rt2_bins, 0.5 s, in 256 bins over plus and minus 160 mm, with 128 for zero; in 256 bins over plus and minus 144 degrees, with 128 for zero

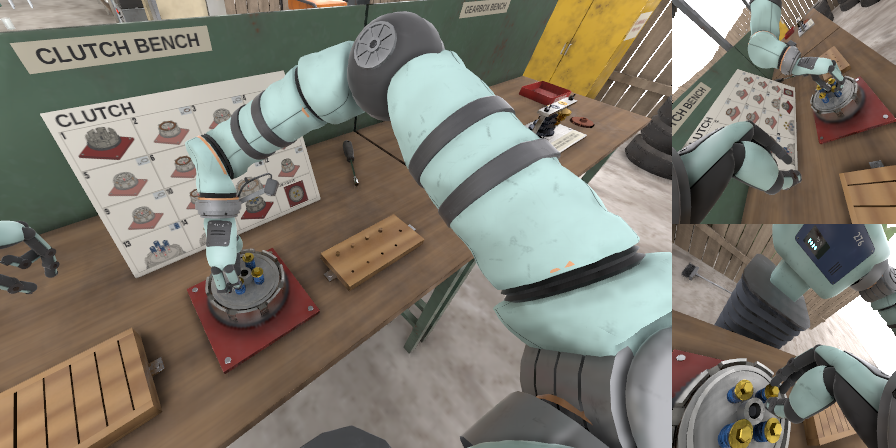R 435 -41 125, 0 0 -100, -89 46 0, 13, tips 12 23 104, 20 47 105, 5 49 105. L 478 178 221, 0 -1 -100, -61 79 -1, 5, tips 13 -27 105, 13 -52 106, 6 -37 62. Base. Head -29 41. Camera 118 -37 550, 60 -37 -71, -48 -87 5

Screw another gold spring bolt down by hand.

0 128 127 128 128 128 87 255 130 143 123 127 123 125 127 120 125 128 127 128 128 128 128 239 128 128 128 128 128 128 128 128 128 128 128 128 128 128
